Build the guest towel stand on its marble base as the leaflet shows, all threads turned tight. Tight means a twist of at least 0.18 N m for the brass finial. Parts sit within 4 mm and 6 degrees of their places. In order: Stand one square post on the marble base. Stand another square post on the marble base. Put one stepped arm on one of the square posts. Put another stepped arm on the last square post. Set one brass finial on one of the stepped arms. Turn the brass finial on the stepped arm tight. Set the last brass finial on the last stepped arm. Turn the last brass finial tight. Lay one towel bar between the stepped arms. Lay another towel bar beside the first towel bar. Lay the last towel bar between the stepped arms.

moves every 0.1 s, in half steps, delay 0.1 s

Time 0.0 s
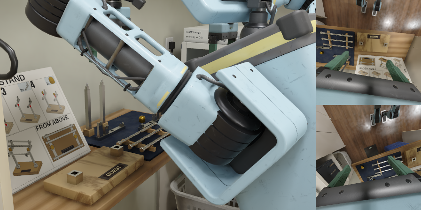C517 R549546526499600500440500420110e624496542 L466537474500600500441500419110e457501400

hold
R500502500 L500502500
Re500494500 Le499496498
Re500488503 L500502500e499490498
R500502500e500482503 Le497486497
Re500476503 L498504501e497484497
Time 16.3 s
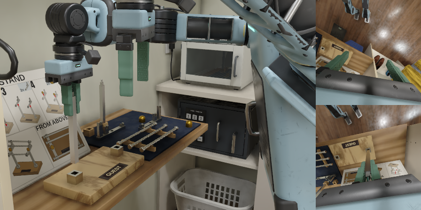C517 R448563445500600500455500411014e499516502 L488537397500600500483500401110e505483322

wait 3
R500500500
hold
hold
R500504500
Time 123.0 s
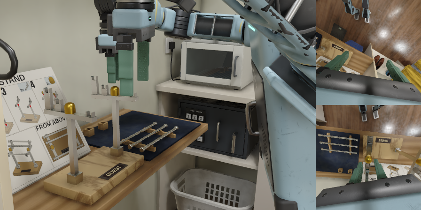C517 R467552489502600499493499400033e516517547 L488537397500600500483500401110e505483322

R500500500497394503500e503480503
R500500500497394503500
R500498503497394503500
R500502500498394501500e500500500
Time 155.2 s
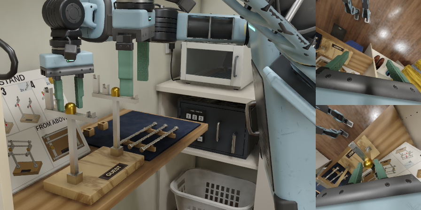C517 R447559446502600499417501444034e500516501 L488537397500600500483500401110e505483322

R516456541500474500500
R531476575500458500496
R539490598500454500500e519500608
R541494601500454500500e527500608
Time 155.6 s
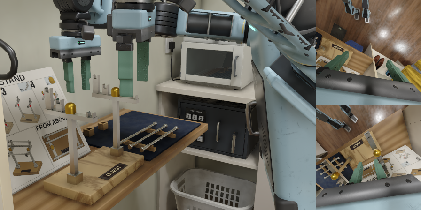C517 R451551457501600499432500426030e501513511 L488537397500600500483500401110e505483322

R543498599500452500500e533506603
R542502598499452498500e539510598
R542506598499452498500
R543512599502452499500
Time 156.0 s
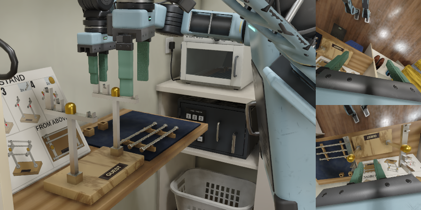C517 R460551479501600499462500407030e508513534 L488537397500600500483500401110e505483322

R542516598502454499500
R542520598500452500500
R540526596499452498500
R539530595500452500500
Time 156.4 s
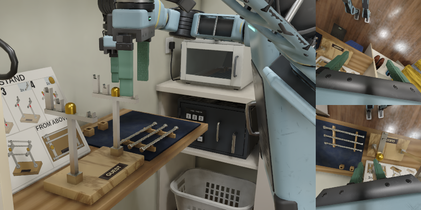C517 R469555500501600500498500400030e520517552 L488537397500600500483500401110e505483322

R539536592500452500500e571512561
R539540592500452500500
R537544589500452500500
R536550587500454500500
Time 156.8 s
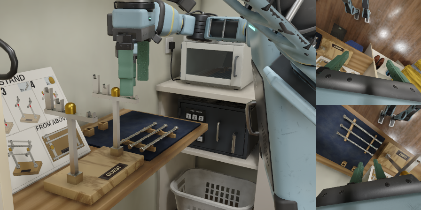C517 R478563521501600500533500406030e536521566 L488537397500600500483500401110e505483322

R536552587500454500500
R537552586500452500500
R536552584500452500500
R533554581501454502500
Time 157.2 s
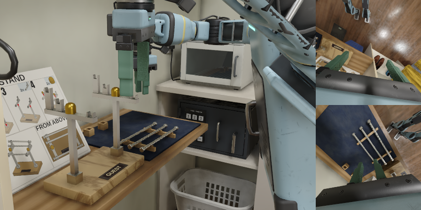C517 R485574540501600500564499423030e552525574 L488537397500600500483500401110e505483322

R527562564501456502500
R519568542500458500500
R509560521500470500500
R504544507500484500500e503504500
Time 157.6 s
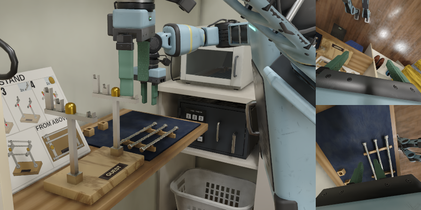C517 R490588552501600500585499447030e563527578 L488537397500600500483500401110e505483322

R502528499
R499512498
hold
R500502500
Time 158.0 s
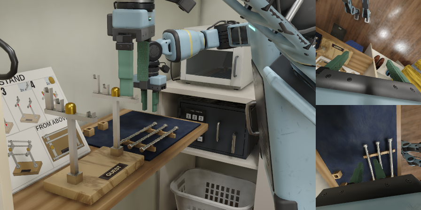C517 R490593552501600500587499451030e563528578 L488537397500600500483500401110e505483322

hold
hold
hold
R496502493
R492508484
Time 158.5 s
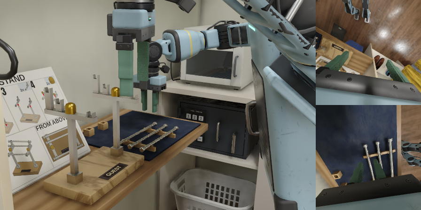C517 R490593552501600500587499451030e563528578 L488537397500600500483500401110e505483322

R483516470
R476524458501500502500
R468530446
R467536444
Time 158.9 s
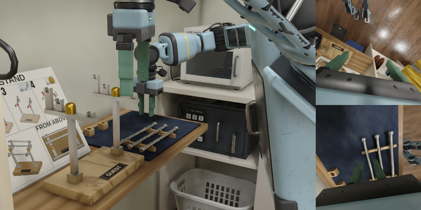C517 R487597546500600500587500451030e557530576 L488537397500600500483500401110e505483322

R473546455
R483554470500502500500
R493546485
R499532496
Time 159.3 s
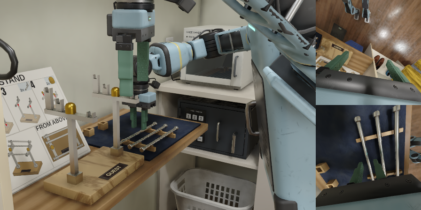C517 R481606536500600500587500450030e549536571 L488537397500600500483500401110e505483322

R500518500
R500510500
R500504500
hold
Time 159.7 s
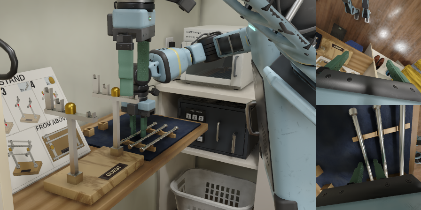C517 R481611535500600500587500450030e548538570 L488537397500600500483500401110e505483322

hold
R500500500500500500470
hold
hold
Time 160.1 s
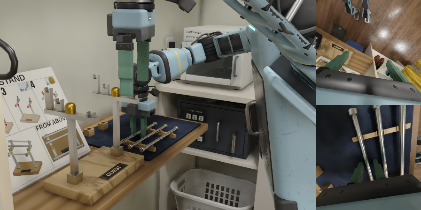C517 R481611535500600500587500450022e548539570 L488537397500600500483500401110e505483322

hold
hold
hold
R498490501
R498476501e499484506
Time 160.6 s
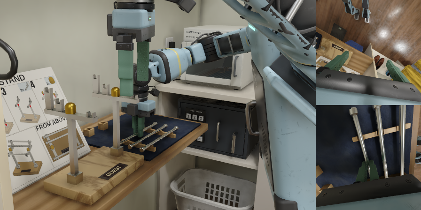C517 R481611535500600500587500450009e548539570 L488537397500600500483500401110e505483322

R498448501e502472509
R499422498500498500500
R497400500
R500396500
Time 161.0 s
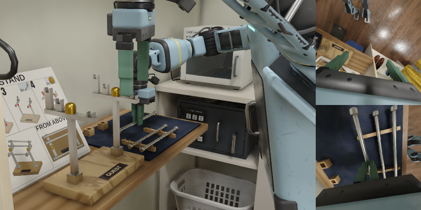C517 R481598536499600501587501451009e548534572 L488537397500600500483500401110e505483322

R499390498
R497390497
R495392491499498498500e487460497
R489396480e475460492
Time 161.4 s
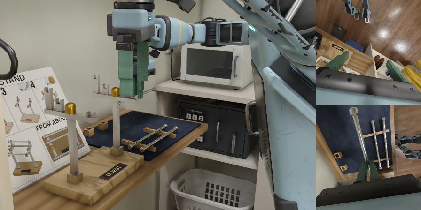C517 R481574535500600500587500451009e548526573 L488537397500600500483500401110e505483322

R478404461500498500500e457464479
R469420440
R459438422500498500500
R455460410
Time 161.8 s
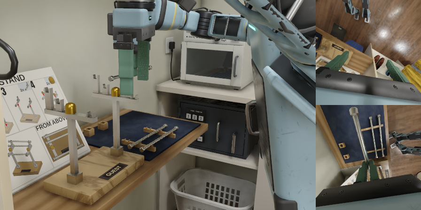C517 R476554525500600500588500452009e540518569 L488537397500600500483500401110e505483322

R452472404500498500500e425478440
R454474403e431462435
R454478403e436464431
R453480402e436474423
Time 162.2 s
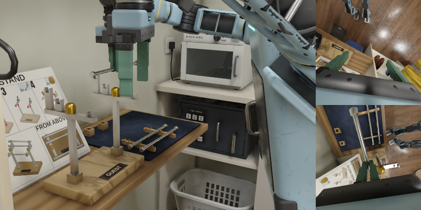C517 R466548504501600501588500453009e524513556 L488537397500600500483500401110e505483322

R450486401500498500500e440484415
R450486401e446484410
R453488402498498501500
R455496408
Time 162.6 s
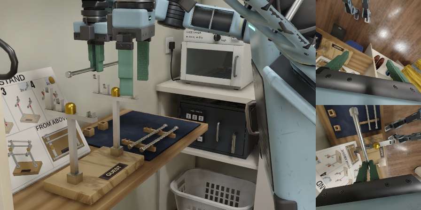C517 R455544483501600501589499454009e510508537 L488537397500600500483500401110e505483322

R469510437
R486528473
R496528495
R498514501
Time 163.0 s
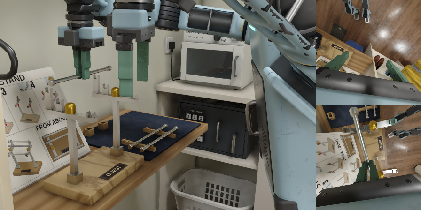C517 R449548471501600500589500455009e504508523 L488537397500600500483500401110e505483322

R500504500
R502502499
hold
hold
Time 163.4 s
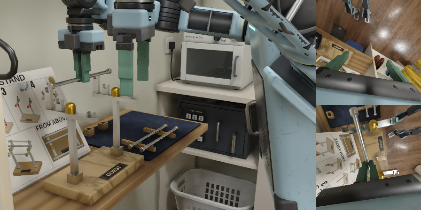C517 R449549471500600500589500455009e504510523 L488537397500600500483500401110e505483322

hold
R500506500500498500500
R500512500
R502524499501498502500
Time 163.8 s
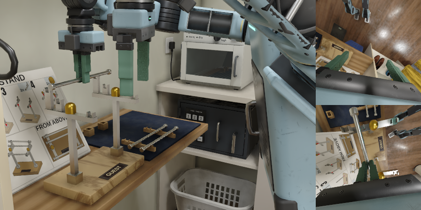C517 R449550471500600500590500455009e504510524 L488537397500600500483500401110e505483322

R502532499
R502532499501498502500
R500526500
R500520500
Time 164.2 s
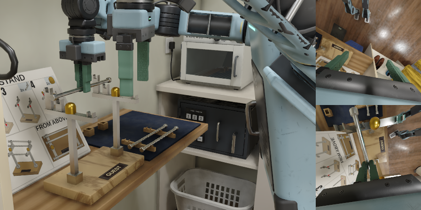C517 R450556471499600501590501456009e504513524 L488537397500600500483500401110e505483322

R500518500
R500512500
R500506500
hold
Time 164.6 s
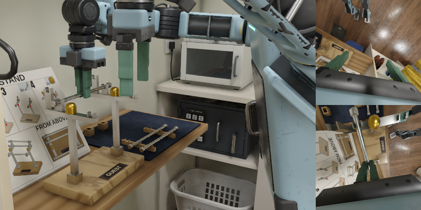C517 R450559471499600501590501457009e504515525 L488537397500600500483500401110e505483322

hold
R500502500500500500515
hold
hold
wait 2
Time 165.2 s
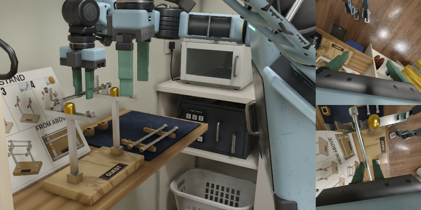C517 R450560471499600501590501457024e504516525 L488537397500600500483500401110e505483322

hold
R500490500e500486500
R501478502
R505456509
R514444520499502498506
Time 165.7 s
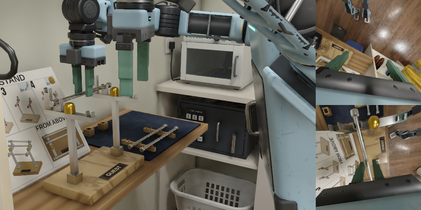C517 R450557471499600501590501457024e504513525 L488537397500600500483500401110e505483322

R534458550
R553484580
R562500594500502500500
R563506596e559506594
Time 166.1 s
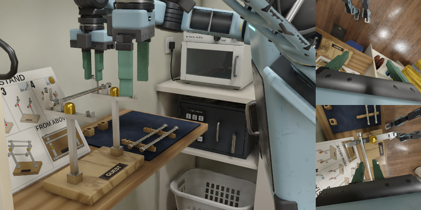C517 R457549481499600501590501456029e509511536 L488537397500600500483500401110e505483322

R562514591500502497500e565506589
R564522590500502497500
R564532590
R561538590500502500500
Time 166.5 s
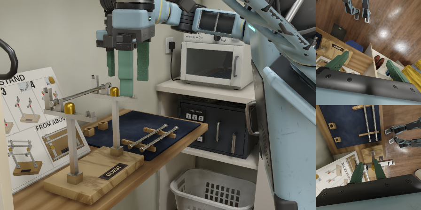C517 R470552502500600501589501454030e523513556 L488537397500600500483500401110e505483322

R557546585
R556554581500502497500
R554560578500502497500
R550566573
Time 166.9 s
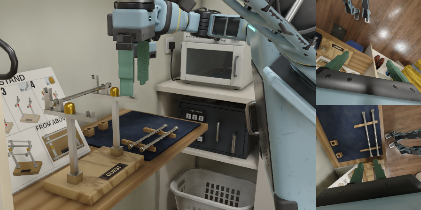C517 R483562521500600500588500453030e542519570 L488537397500600500483500401110e505483322

R549570571500502500500e581514532
R547572570e578510526
R547572570500502500500e575510521
R545572564
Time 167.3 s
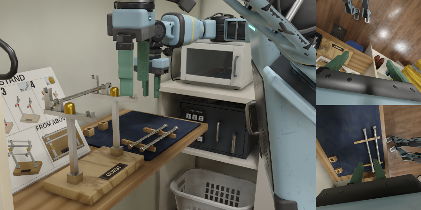C517 R493577537500600500588500452030e560522577 L488537397500600500483500401110e505483322

R530562543
R514548520
R504532505
R500516500
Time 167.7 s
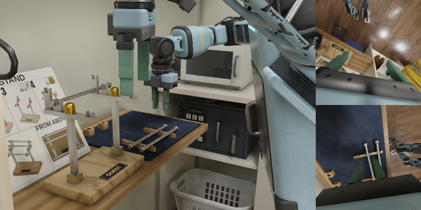C517 R500591546500600500587500451030e569525579 L488537397500600500483500401110e505483322

hold
R500502500
hold
hold
hold
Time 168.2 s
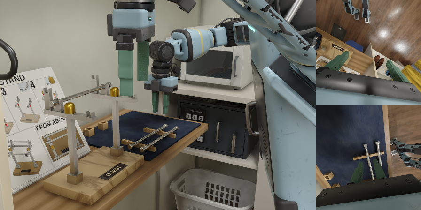C517 R500593546500600500587500451030e569525579 L488537397500600500483500401110e505483322

R496504493500502500500
R490508485
R483516473
R476524458
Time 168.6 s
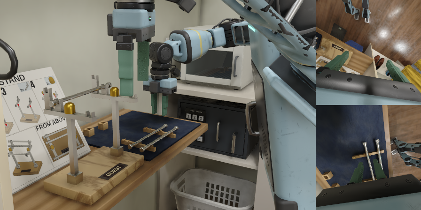C517 R499594544500600500587500451030e567526579 L488537397500600500483500401110e505483322

R470532447
R467536444500502500500
R474546456
R483554473e466520484
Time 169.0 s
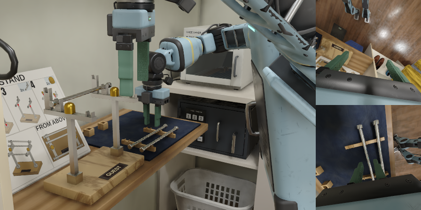C517 R492602533500600500587500450030e556531576 L488537397500600500483500401110e505483322

R494546487
R497530497
R500520500
R500510500
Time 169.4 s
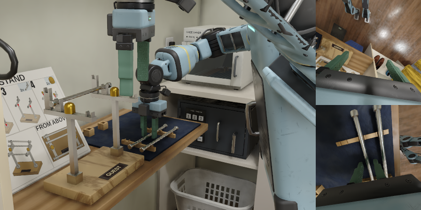C517 R491611530500600500586500450030e552534573 L488537397500600500483500401110e505483322

R500504500
hold
R500500500500500500470
hold
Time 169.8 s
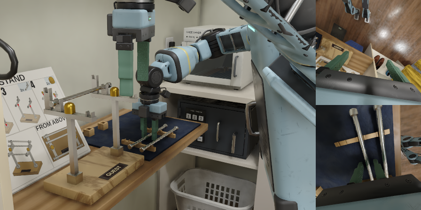C517 R491612530500600500587500450030e552535573 L488537397500600500483500401110e505483322

hold
hold
hold
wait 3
R500490500
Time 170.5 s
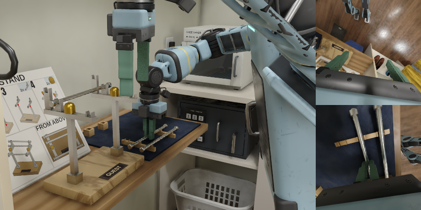C517 R491612530500600500587500450009e552535573 L488537397500600500483500401110e505483322

R500476500
R500448500
R500422500
R497402500
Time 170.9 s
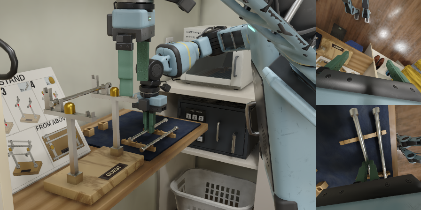C517 R491603530500600500587500450009e552533574 L488537397500600500483500401110e505483322

R499394498
R499390498500498500500e501458504
R496388498e496456501
R491388492
